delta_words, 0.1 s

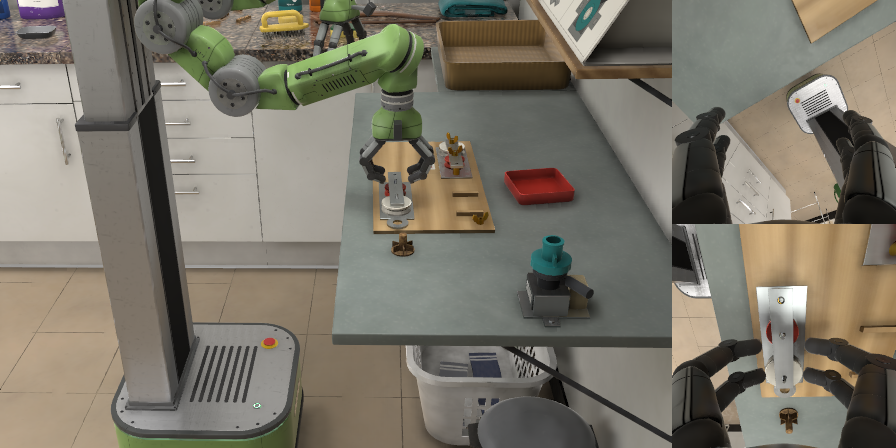R 96 672 1404, 0 100 0, 100 0 -3, 41, tips 18 -29 130, 18 28 130, -18 28 131, -18 -28 131. L -4 559 1811, 0 100 -2, -57 -2 -82, 126, tips 18 74 147, 18 -74 147, -18 -74 147, -18 74 147. Base. Camera 726, -1 48 88, 100 3 0

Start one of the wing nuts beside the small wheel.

R up 22 tipaway 0 open 1t500500501i500500500m500500500r500500500 L right 0 B500500500
